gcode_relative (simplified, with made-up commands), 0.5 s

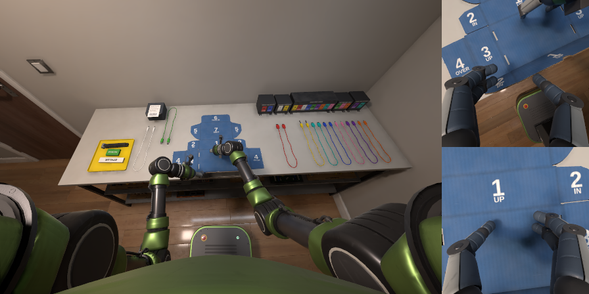R 613 0 829, 47 -5 -88, 2 -100 6, 63, tips 0 -43 147, 12 38 146, -12 36 149. L 454 138 903, 48 -23 -85, -46 -89 -2, 59, tips 0 38 145, 12 -38 147, -12 -38 147. Base. Head 0 58. Camera 105 1 1695, 53 0 -85, 0 -100 0

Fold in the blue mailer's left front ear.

T1 G91 G1 X-2.5 Y-3.3 Z-21.9 A0.0 B0.0 C0.0 S60.6
T1 M100 (thumb) 0.0 2.0 -0.6
T1 M100 (middle) 0.0 1.9 -1.5
T2 G91 G1 X-20.0 Y55.3 Z-3.4 A-5.2 B11.5 C13.1 S59.7
T2 M100 (thumb) 0.0 0.9 0.5
M100 (base) -0.4 -0.2 0.0
